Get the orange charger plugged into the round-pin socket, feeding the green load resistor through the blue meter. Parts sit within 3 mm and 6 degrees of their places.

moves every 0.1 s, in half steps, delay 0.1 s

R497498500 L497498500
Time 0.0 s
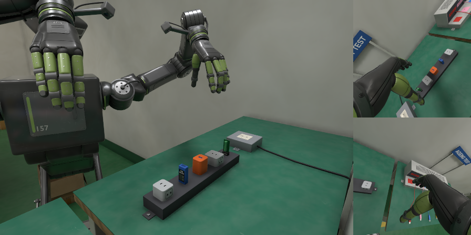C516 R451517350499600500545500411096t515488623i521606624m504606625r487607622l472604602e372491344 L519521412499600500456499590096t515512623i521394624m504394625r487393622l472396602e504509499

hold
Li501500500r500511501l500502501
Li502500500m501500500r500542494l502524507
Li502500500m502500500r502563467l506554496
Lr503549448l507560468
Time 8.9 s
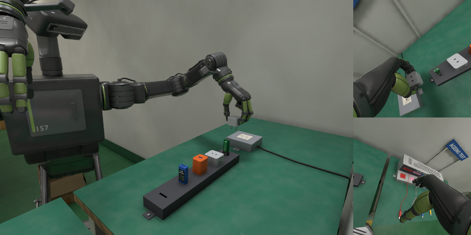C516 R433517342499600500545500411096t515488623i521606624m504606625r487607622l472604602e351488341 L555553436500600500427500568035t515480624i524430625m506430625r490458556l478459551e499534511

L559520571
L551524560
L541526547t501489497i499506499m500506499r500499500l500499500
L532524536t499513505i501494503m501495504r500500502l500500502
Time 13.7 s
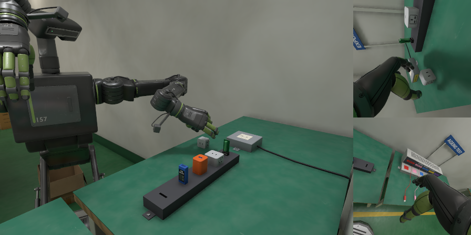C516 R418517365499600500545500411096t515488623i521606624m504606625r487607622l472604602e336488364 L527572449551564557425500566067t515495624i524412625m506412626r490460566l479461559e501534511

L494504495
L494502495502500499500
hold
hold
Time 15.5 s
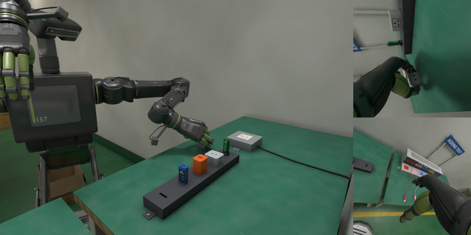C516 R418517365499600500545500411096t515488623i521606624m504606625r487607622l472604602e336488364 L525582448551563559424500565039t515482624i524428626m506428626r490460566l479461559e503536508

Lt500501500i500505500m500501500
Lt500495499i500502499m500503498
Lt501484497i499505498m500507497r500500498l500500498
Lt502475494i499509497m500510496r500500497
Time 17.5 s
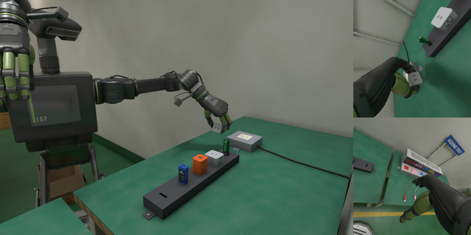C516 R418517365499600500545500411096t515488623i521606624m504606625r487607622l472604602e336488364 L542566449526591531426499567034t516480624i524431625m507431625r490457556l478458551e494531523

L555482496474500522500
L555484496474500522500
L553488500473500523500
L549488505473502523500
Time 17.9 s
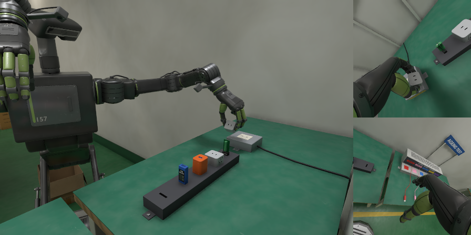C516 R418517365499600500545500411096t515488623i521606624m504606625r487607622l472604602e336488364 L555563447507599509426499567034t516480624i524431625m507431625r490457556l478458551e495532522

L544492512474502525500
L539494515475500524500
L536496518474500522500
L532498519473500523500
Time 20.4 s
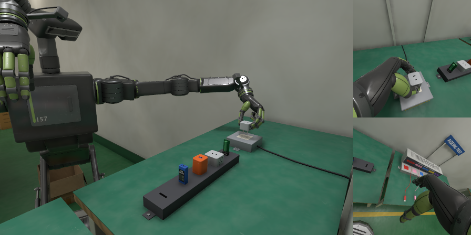C516 R418517365499600500545500411096t515488623i521606624m504606625r487607622l472604602e336488364 L571566455457578454427500568034t516480624i524431625m507431625r490457556l478458551e502534509

L496512501t502477495i498510498m499511497
L497510500502498499500
L497508500
L497506500500500500500t502478495
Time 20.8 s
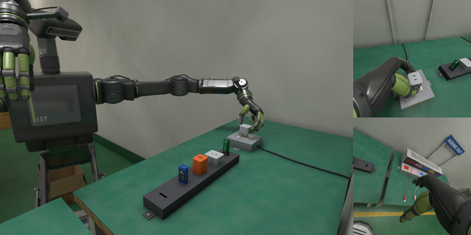C516 R418517365499600500545500411096t515488623i521606624m504606625r487607622l472604602e336488364 L571569455458578454426500568035t516480624i524430625m506431626r490457556l478458551e501534510

L497504500
hold
hold
L497502500t501474493i499513497m499514495
L497508500t503463487i498519494m499519492l500500501
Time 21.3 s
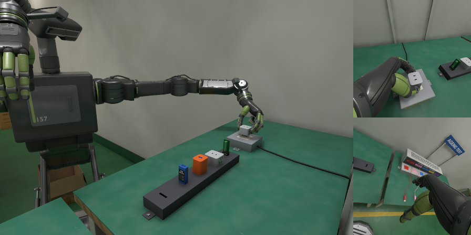C516 R418517365499600500545500411096t515488623i521606624m504606625r487607622l472604602e336488364 L571570455458578454426500568035t516480624i524430625m506431626r490457556l478458551e501534510

L497512500t503462486i498520494m499520492
L497516500t503460485i497521494m499521492
L497520500l501500500
L497522500
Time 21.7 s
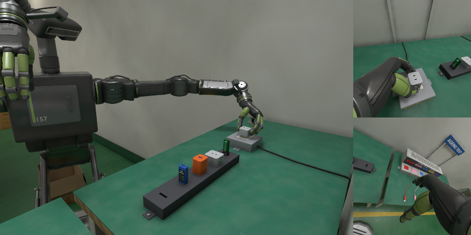C516 R418517365499600500545500411096t515488623i521606624m504606625r487607622l472604602e336488364 L571572455458578453426501568034t516479624i524431625m506431625r490457556l478458551e502534510

L497524500
L499528498
hold
hold
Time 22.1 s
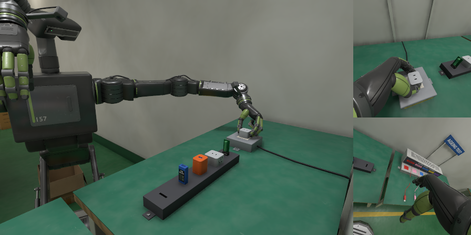C516 R417517365499600500545500411096t515488623i521606624m504606625r487607622l472604602e336488364 L571574456458577452426502568033t517479624i524430626m506431626r490457556l478458551e502535509

L498520497
hold
L498518497
L498510497
L496500498
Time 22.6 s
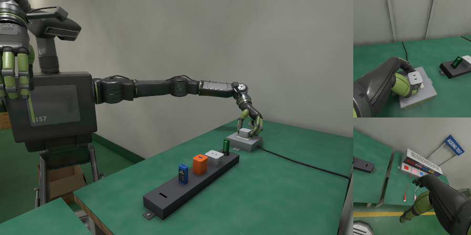C516 R418517365499600500545500411096t515488623i521606624m504606625r487607622l472604602e336488364 L571574456458577453426502568033t517479624i524430626m506431626r490457556l478458551e502535509

L496496498
L496494498
L496494498
hold
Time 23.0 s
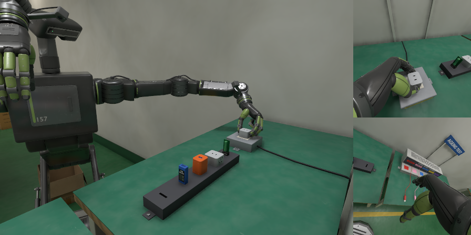C516 R418517365499600500545500411096t515488623i521606624m504606625r487607622l472604602e336488364 L571573456458578454426500568034t516479624i523431626m506431626r490457556l478458551e502534510

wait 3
Lt502479495i499511497m500511496
Lt501500500i500501500m500501500
L497496500t500502500i500498500m500498500
Lt500503500i500496500m500496500
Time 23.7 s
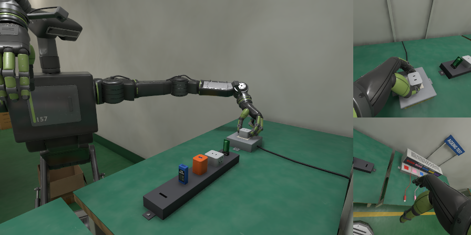C516 R418517365499600500545500411096t515488623i521606624m504606625r487607622l472604602e336488364 L571573455458578454426500568038t515482625i523429626m505429626r490457556l478458551e501534510

Lt500508499i500490499m500490499r500501502l500501501
Lt500512499i500486499m500486499r500500504l500501504
Lt500508500i500490500m501490500r500501504l500501503
Lt500502500i500496500m501496500r500503504l501501505
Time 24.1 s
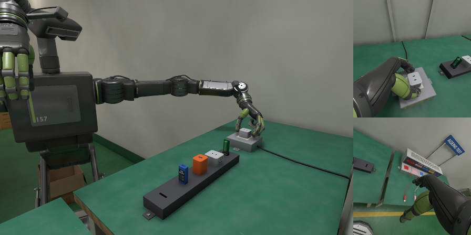C516 R418517365499600500545500411096t515488623i521606624m504606625r487607622l472604602e336488364 L571573456458578454426500568061t515492624i523416625m506416625r490458560l478460554e501534510

Lr500502504
Lr500501505l501501504
Ll500500502
Ll500500502
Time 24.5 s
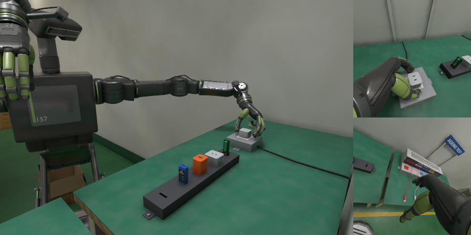C516 R418517365499600500545500411096t515488623i521606624m504606625r487607622l472604602e336488364 L571573456458578454426500568060t515491624i523416625m506416626r490460565l479461559e501534510

L497484500
L497460500
L492436493502500499500
L483420485503500498500
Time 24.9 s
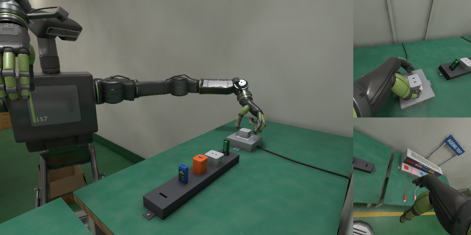C516 R418517365499600500545500411096t515488623i521606624m504606625r487607622l472604602e336488364 L571566455458578454426500568060t515491624i523416625m506416626r490460566l479461560e501534511

L469430466507500492500
L451458442513500487500
L436482423518500484500e486502531
L430492418519500483500e492506519
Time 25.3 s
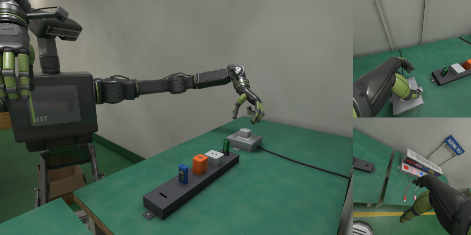C516 R418517365499600500545500411096t515488623i521606624m504606625r487607622l472604602e336488364 L563556446463584460426500568060t515491624i523416625m506416626r490460566l479461560e499532515

L426494413520502480500
L426494410520502480500
L425496411519500483500
L425496411519500483500
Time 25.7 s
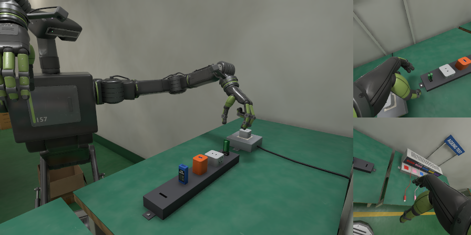C516 R418517365499600500545500411096t515488623i521606624m504606625r487607622l472604602e336488364 L548556428476594474427500568060t515491624i523416625m506416626r490460566l479461560e498533516

L426496413521500481500
L429498413521500481500
L428498412518500481500
L430500418517500482500
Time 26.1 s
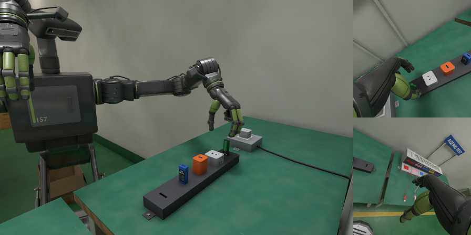C516 R418517365499600500545500411096t515488623i521606624m504606625r487607622l472604602e336488364 L533556409490599489427500568060t515491624i523416625m506416626r490460566l479461560e504533504

L437502427516500485500e517496417
L447508440513500490500e509490430
L457510450506502495500e507498447
L468514464e502504460
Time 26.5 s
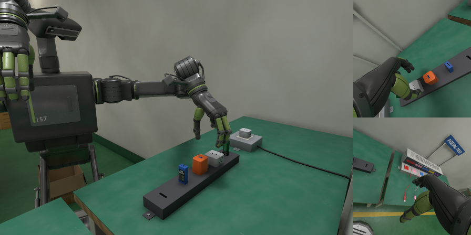C516 R418517364499600500545501411096t515488623i521606624m504606625r487607622l472604602e336488364 L520558393500600500427500569060t515491624i523416625m506416626r490460566l479461560e509533484

L476512475
L482510483
L487506490
hold
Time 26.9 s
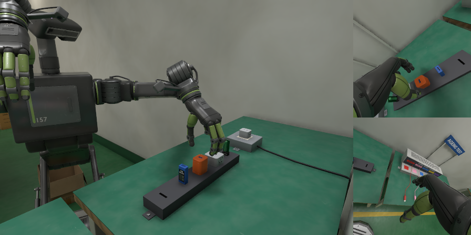C516 R418517365499600500545501411096t515488623i521606624m504606625r487607622l472604602e336488364 L517561389499600500427499569060t515491624i523416625m506416626r490460566l479461560e509533480

L497498500
L498498501
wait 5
L498514504500498497500t500494501i500505500m500505500
L498530504
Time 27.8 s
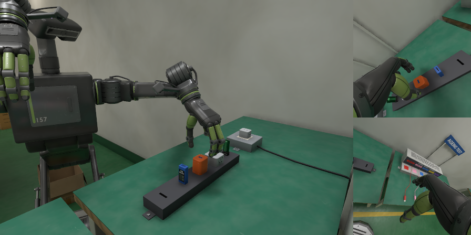C516 R418517365499600500545501411096t515488623i521606624m504606625r487607622l472604602e336488364 L516561389499600500427499569060t515491624i523416625m506416626r490460566l479461560e509533479

L497540502t500495500i500505500m500505500
L497542502t500496500i501505500m500505500
L497536502t500497500i501505500m500505500
L498524501t500496500i500505500m500505500
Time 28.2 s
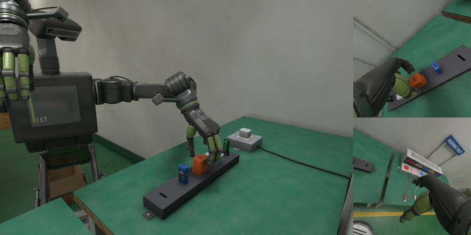C516 R418517365499600500545501411096t515488623i521606624m504606625r487607622l472604602e336488364 L516571390500600500427500568046t515484625i524423625m506423626r490460566l479461560e509536482

L497512500t500496500i500505500m500506500
L497504500t500496500i500505500m500506500
Lt500496500i500505500m500506500
Lt500495500i500505500m500506500
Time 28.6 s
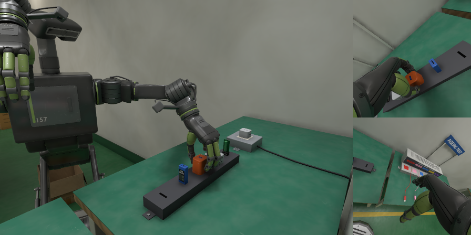C516 R418517365499600500545501411096t515488623i521606624m504606625r487607622l472604602e336488364 L516574389500600500427500568036t515480625i524429625m506430626r490460566l479461560e509537482

Lt500495500i500505500m500506500
Lt499500500i500505500m500501500
Lt500494498i499502499m500503498
Lt501484496i499504498m500507497r500500498l500500498
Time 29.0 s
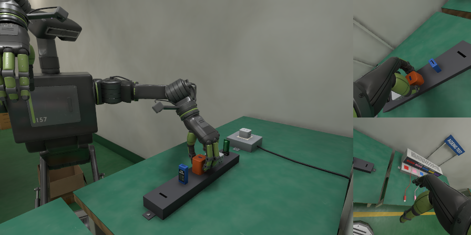C516 R418517365499600500545501411096t515488623i521606624m504606625r487607622l472604602e336488364 L516574389500600500427500568031t515479625i524434626m507433626r490460566l479461560e509537482

Lt502476494i499508498m499510496r500500497l501500497
Lt502477494i499509498m499511496r500500497
Li499510497r500500497l501499497
Lr500500497
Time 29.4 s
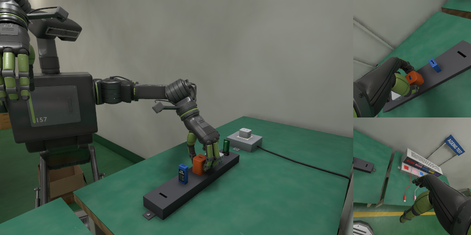C516 R418517365499600500545501411096t515488623i521606624m504606625r487607622l472604602e336488364 L516574389500600500427500568028t515476624i524433625m506434625r490460563l479461557e509537482

L498494501r500500497l500500498
L497478502r500500497l500500498
L497456502
L500428503r500499498l500499498
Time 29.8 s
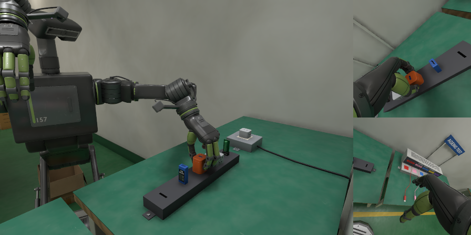C516 R418517365499600500545501411096t515488623i521606624m504606625r487607622l472604602e336488364 L516571390500600500427500568028t515476624i524433625m506434625r490460559l479460554e509536481

L507408512
L524412535
L542430556r500499498l500499498
L559460573
